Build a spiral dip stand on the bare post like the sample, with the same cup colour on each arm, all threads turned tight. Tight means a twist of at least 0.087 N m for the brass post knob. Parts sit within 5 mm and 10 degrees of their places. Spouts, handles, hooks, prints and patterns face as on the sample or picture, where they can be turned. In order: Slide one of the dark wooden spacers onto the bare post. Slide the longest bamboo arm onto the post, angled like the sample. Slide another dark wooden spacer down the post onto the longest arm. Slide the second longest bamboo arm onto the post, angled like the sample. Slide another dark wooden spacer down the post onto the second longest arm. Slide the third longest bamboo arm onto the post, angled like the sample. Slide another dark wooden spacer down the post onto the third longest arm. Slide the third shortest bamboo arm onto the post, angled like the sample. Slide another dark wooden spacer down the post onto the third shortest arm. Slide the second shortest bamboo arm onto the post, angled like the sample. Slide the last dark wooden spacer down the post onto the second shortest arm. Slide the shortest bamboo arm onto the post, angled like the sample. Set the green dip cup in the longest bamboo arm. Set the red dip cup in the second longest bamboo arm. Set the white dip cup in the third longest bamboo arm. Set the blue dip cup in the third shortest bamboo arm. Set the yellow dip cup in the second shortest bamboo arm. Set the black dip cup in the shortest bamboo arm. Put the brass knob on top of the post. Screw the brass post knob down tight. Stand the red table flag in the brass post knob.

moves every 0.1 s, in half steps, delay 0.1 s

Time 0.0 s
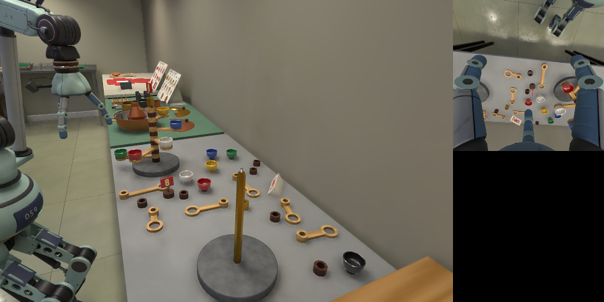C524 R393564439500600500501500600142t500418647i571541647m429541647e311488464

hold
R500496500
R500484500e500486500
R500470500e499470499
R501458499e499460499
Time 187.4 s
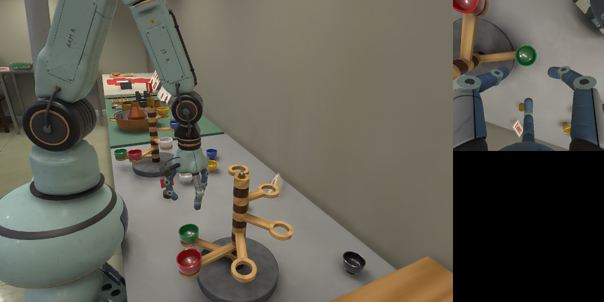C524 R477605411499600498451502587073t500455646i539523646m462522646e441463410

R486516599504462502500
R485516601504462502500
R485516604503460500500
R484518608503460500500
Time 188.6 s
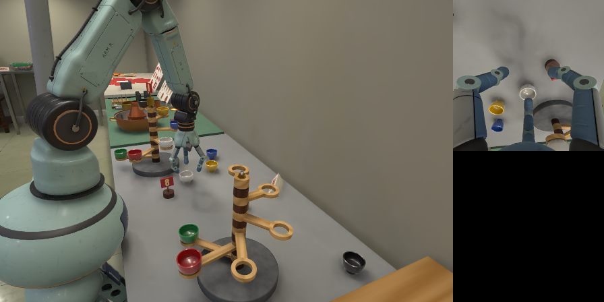C524 R465616479499600500404499527073t500455646i539523646m462522646e445475446

R480532604501480499500
R483538587501482499500
R487540565501486499500
R493536537501492499500
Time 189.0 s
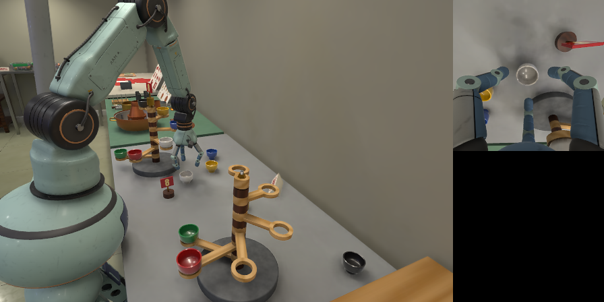C524 R461624500500600499401500513073t500455646i539523646m462522646e443485460

R498528513
R500516500
hold
hold
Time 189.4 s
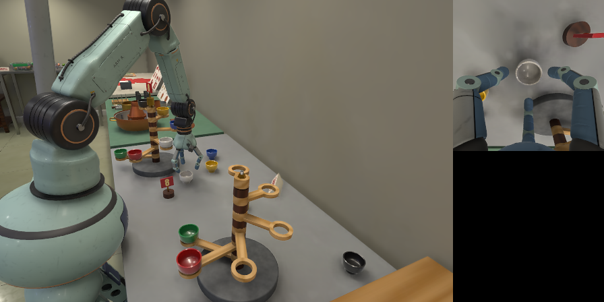C524 R461629503500600500401500511073t500455646i539523646m462522646e444490465

hold
hold
R500510500
R499522501
R500534503
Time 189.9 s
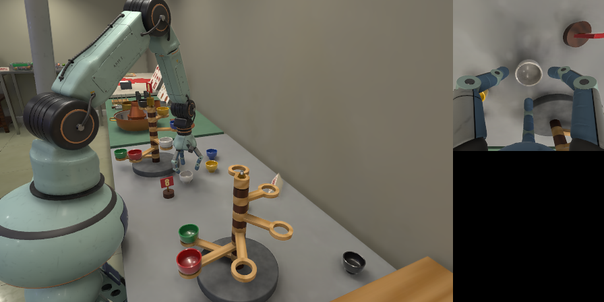C524 R461630503500600500401500511073t500455646i539523646m462522646e444490465

R499540501
R500536500
R500528500
R499520499
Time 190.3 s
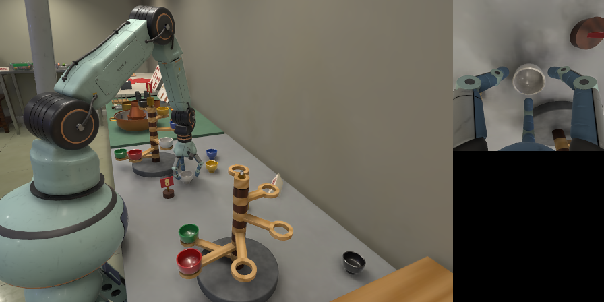C524 R461638503500600500401500511073t500455646i539523646m462522646e446496469

R500514500
hold
hold
R500500500
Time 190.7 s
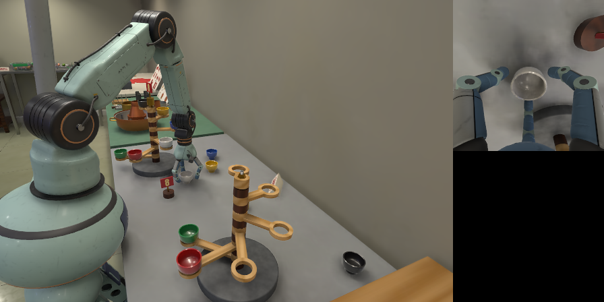C524 R460640503500600500401500511073t500455646i539523646m462522646e447498470

hold
Rt500506500i495497500m505497500
Rt500512500i490494500m510494500
Rt500512500i490494500
Rt500511500i490494500m509495500
R500496500t500502500i497498500m503498500
